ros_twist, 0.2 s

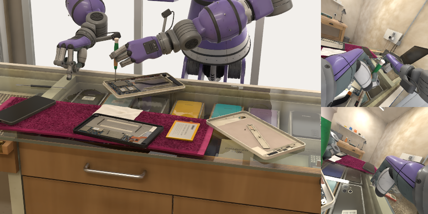R 649 -342 35, 57 -2 -82, 78 -31 55, 0, tips 21 44 80, 18 46 124, 6 43 74, -10 40 66. L 575 -229 78, -20 -86 -48, -95 29 -12, 2, tips 18 -33 107, 19 -57 108, 6 -44 65, -10 -42 58. Camera 1964 187 538, -90 -18 -39, -20 98 2

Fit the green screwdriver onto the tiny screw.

right_twist: {linear: {x: 0.000, y: 0.000, z: 0.000}, angular: {x: 0.00, y: 0.00, z: 0.00}}
right_gripper: {position: 0.000}
right_thumb: {thumb_x: 0.000, thumb_y: 0.000, thumb_z: 0.000}
right_index: {index_x: 0.000, index_y: 0.000, index_z: 0.000}
right_middle: {middle_x: 0.000, middle_y: 0.000, middle_z: 0.000}
right_ring: {ring_x: 0.000, ring_y: 0.000, ring_z: 0.000}
left_twist: {linear: {x: 0.001, y: -0.005, z: 0.000}, angular: {x: 0.00, y: 0.00, z: 0.00}}
left_gripper: {position: 0.000}
left_thumb: {thumb_x: 0.000, thumb_y: 0.000, thumb_z: 0.000}
left_index: {index_x: 0.000, index_y: 0.000, index_z: 0.000}
left_middle: {middle_x: 0.000, middle_y: 0.000, middle_z: 0.000}
left_ring: {ring_x: 0.000, ring_y: 0.000, ring_z: 0.000}
